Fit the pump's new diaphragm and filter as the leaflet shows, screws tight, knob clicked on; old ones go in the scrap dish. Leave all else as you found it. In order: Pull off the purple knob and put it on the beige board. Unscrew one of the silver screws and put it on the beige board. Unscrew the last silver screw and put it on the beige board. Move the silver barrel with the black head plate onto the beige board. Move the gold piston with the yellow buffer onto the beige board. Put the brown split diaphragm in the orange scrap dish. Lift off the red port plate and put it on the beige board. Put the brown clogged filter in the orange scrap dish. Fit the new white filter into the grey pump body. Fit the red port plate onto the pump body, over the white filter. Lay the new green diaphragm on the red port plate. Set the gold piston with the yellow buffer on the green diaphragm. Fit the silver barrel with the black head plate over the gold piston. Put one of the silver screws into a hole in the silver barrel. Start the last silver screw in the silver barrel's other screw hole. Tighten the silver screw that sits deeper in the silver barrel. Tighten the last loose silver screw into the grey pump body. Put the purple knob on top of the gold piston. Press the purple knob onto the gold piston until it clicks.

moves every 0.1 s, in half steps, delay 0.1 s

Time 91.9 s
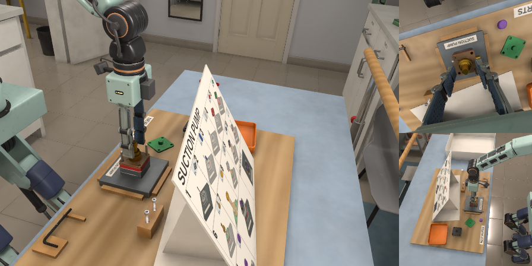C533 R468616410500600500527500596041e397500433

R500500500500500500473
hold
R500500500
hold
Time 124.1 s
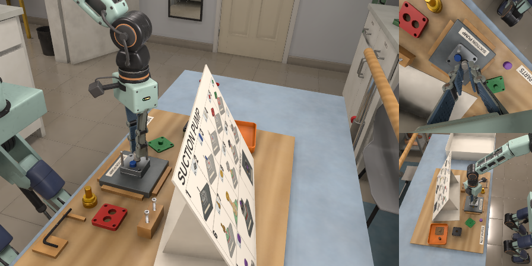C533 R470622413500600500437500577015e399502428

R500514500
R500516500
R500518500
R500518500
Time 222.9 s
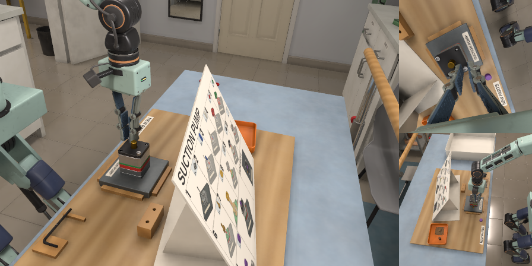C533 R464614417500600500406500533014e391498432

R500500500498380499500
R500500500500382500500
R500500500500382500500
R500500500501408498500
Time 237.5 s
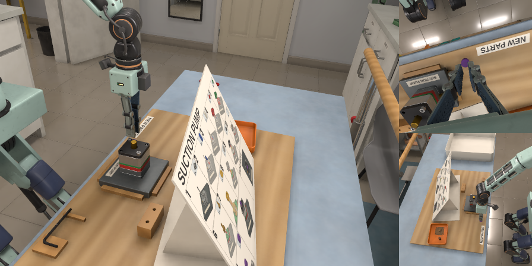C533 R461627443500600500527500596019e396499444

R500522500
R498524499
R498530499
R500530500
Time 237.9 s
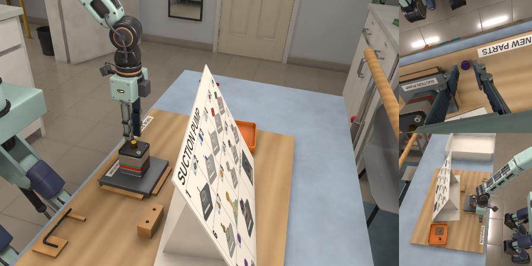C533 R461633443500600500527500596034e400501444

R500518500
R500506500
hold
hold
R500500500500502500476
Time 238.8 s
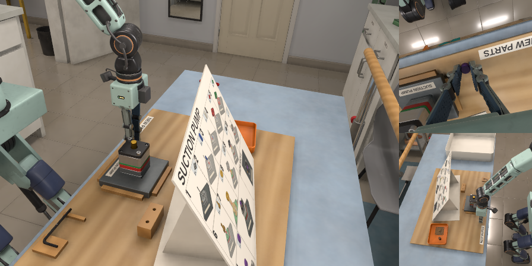C533 R461636443500600500528500596021e401501444

hold
R500486500
R500464500
R501440491
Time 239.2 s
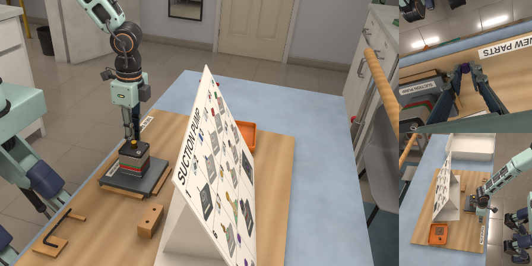C533 R461634443500600500528500596021e401501444

R504424476
R509418460
R512418448
R514428434
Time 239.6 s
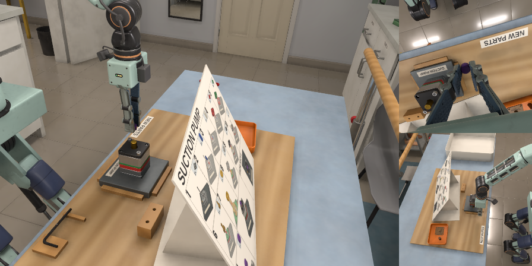C533 R463617437500600500528500596021e391497443

R516440424
R518458415
R519480409
R516500421
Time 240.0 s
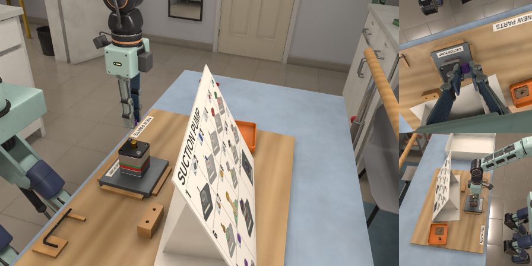C533 R466605420500600501528499596021e389496439

R510516446
R505518475
R503508492
hold
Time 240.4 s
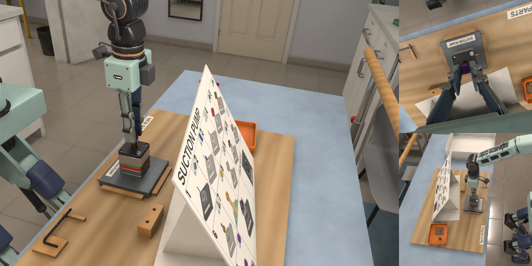C533 R468608410500600500528500596021e394498436

R500500500
hold
R500504500
R499510502
R499516502
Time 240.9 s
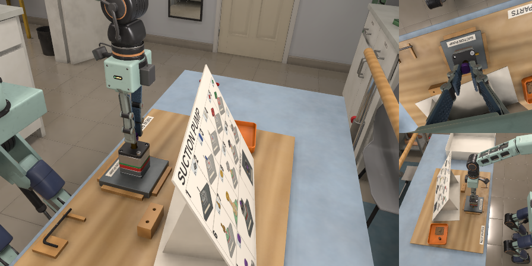C533 R468608410500600500528500596021e394498436

R499516502
R500516500
R500516500
R500514500
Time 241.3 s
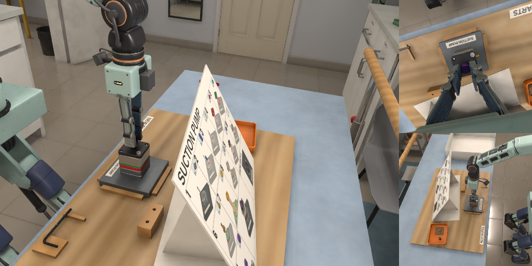C533 R468611410500600500528500596021e395499435

R500520500
R500526500
R500532500
R500534500
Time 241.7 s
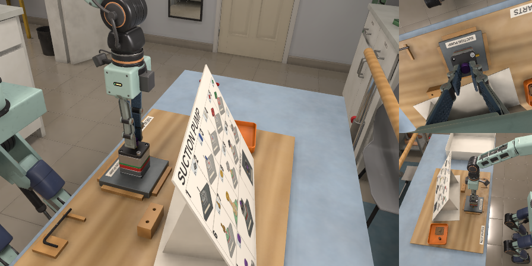C533 R468612410501600500528500596021e396499435

hold
hold
hold
R499516502
R499510502
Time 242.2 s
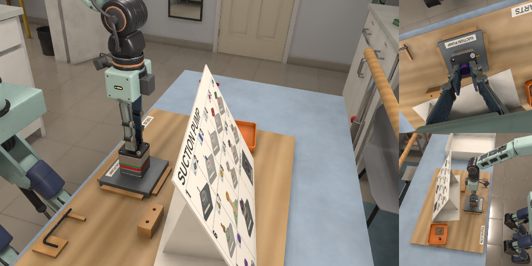C533 R468613410501600500528500596020e396499435

R497506501
R498500499
hold
R500500500
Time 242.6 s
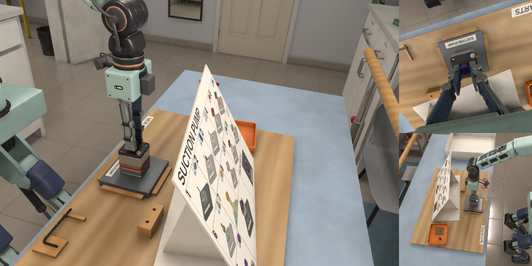C533 R468613410500600500528500596020e396499435

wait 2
R500500500500500500540
R500500500500500500540
R500500500500500500540
R500500500500500500540
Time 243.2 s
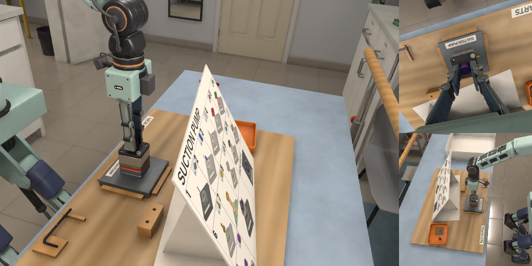C533 R468613410500600500528500596028e396499435

R500500500500500500536
hold
hold
hold
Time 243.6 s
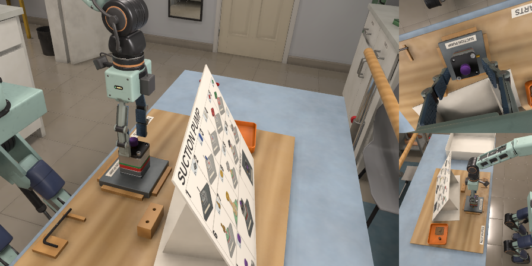C533 R468613410500600500528500596077e396499435

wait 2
R500490500
R500472500
R497452501
R493434503500498500500
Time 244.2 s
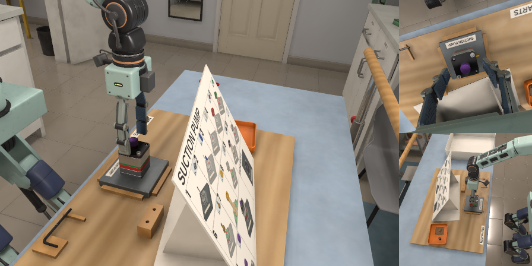C533 R468610410500600500528500596077e395499435

R484426506
R475424507
R474434506
R481450504
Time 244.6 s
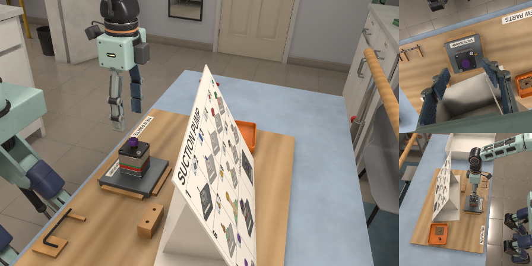C533 R465595411500600500527500596077e386495437

R491472503
R497490501
hold
R500500500
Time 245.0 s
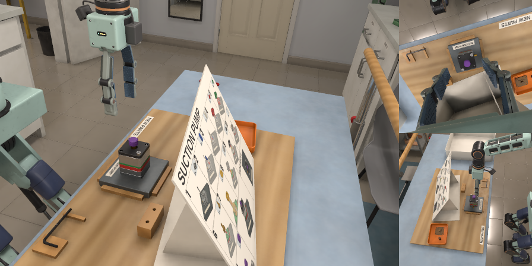C533 R462588411500600500527500596077e381494438

hold
R503508499500500500460
R508524498500500500460
R512536496500500500460
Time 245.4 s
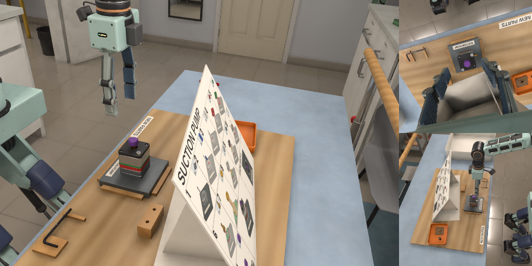C533 R462589411500600500527500596069e382494438

R513538495500500500460
R513536495500500500460
R515536496500500500464
R514538497
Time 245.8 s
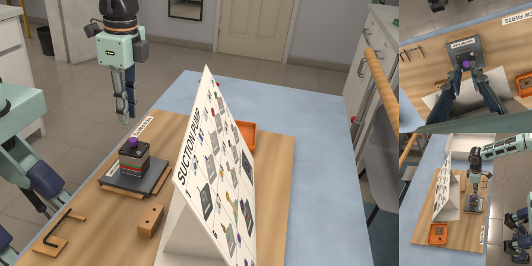C533 R465597410499600500527500596014e387496437

R512538496
R507538497
R504534498
R503530499
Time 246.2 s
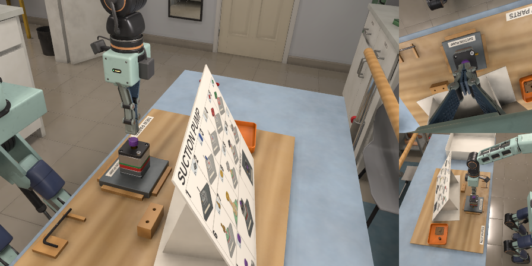C533 R467606410499600500527500596000e393498436

R500524500
R500518500
R499518502
R500524500
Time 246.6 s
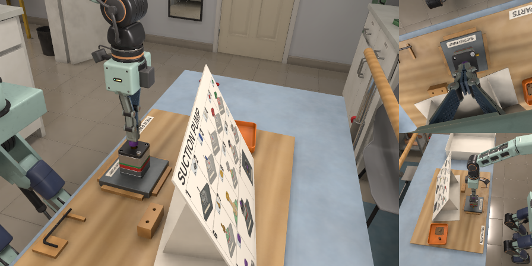C533 R468609410500600500527500596000e394498435

R500530500
R499534502
hold
hold
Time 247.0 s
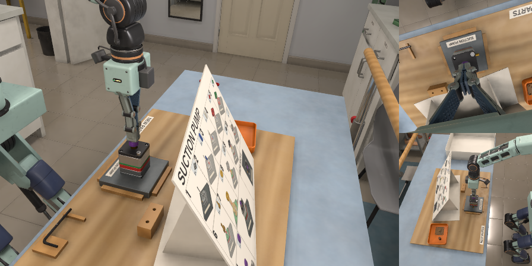C533 R468609410501600500527500596000e395498435

hold
R500522500
R500512500
R499504502
R499496502
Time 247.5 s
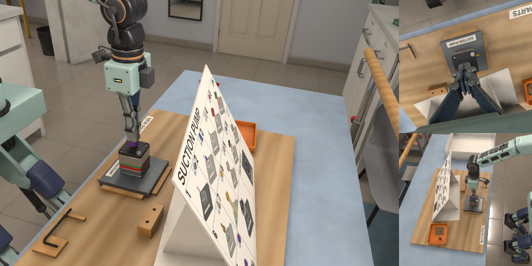C533 R468609410500600500527500596000e395499435

R499494502
R500496500
hold
hold
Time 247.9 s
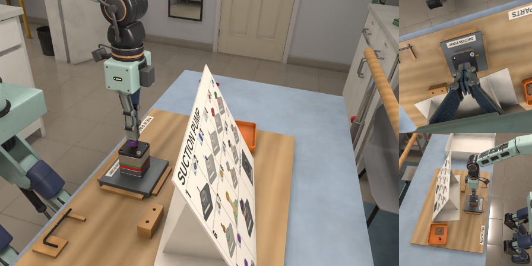C533 R468609410500600500527500596000e394498435

R497476501500500500540
R494448501500500500540
R485426504500500500540
R474418506500500500540
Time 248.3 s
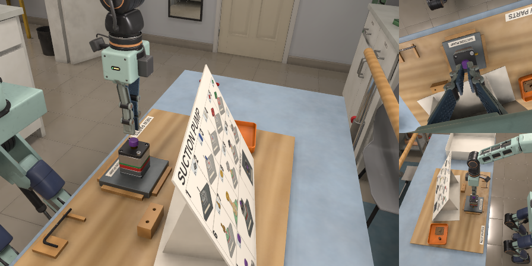C533 R467601410500600500527500596017e391497436

R474430506500500500540
R481452504500500500539
R491478503
hold
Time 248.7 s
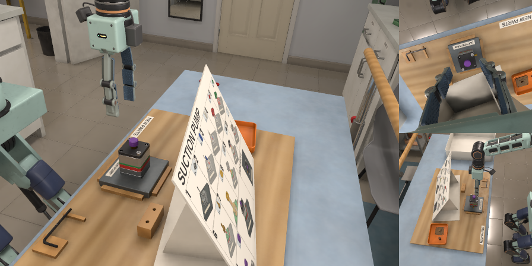C533 R462588411500600500527500596073e382494438

hold
hold
hold
hold
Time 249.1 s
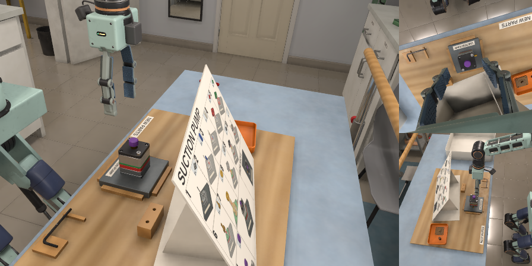C533 R462588411500600500527500596076e381494438

hold
hold
hold
hold
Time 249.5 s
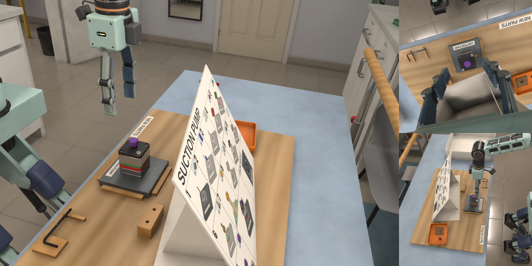C533 R462588411500600500527500596076e381494438

hold
hold
hold
hold
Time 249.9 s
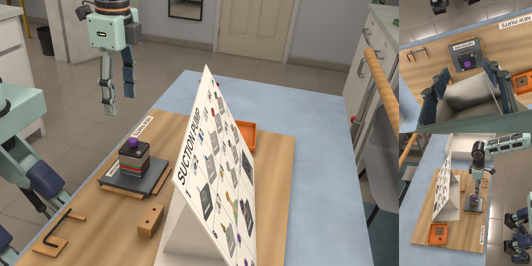C533 R462588411500600500527500596076e381494438

done
